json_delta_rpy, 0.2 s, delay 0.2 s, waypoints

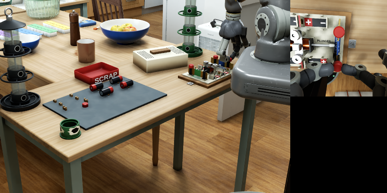R 259 -371 822, -1 -4 -100, -40 -92 4, 13, tips 0 -21 157, 30 94 176, 0 15 160, -30 94 176. Base. Camera -20 1280 1403, 34 -84 -42, -93 -37 1

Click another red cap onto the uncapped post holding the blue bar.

{"arm": {"position": {"x": 0.0, "y": 0.0, "z": -6.0}, "grip": 0.00, "thumb": {"thumb_x": 0.0, "thumb_y": 7.1, "thumb_z": -3.7}, "middle": {"middle_x": 0.0, "middle_y": -13.0, "middle_z": -7.0}, "ring": {"ring_x": 0.0, "ring_y": 0.0, "ring_z": 0.4}}, "base": {"forward": -0.1, "left": 0.0, "turn_left": 0.0}}
